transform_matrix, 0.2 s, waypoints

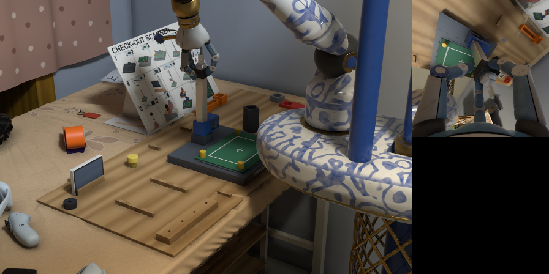R 481 -49 255, -2 -26 -97, -5 -96 26, 35, tips 0 -22 144, 25 11 146, -25 11 146. Base. Camera -429 1369 829, 48 -77 -42, -85 -53 -1
matrix: 0.999 -0.051 -0.015 0.481 -0.053 -0.965 -0.257 -0.049 -0.002 0.258 -0.966 0.255; gripper: 0.035; thumb: 0.000 -0.022 0.144; index: 0.025 0.011 0.146; middle: -0.025 0.011 0.146
base: 0.000 0.000 0.000

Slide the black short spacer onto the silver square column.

matrix: 0.999 -0.053 -0.010 0.481 -0.051 -0.874 -0.483 -0.048 0.017 0.483 -0.875 0.241; gripper: 0.020; index: 0.017 0.010 0.143; middle: -0.016 0.010 0.143
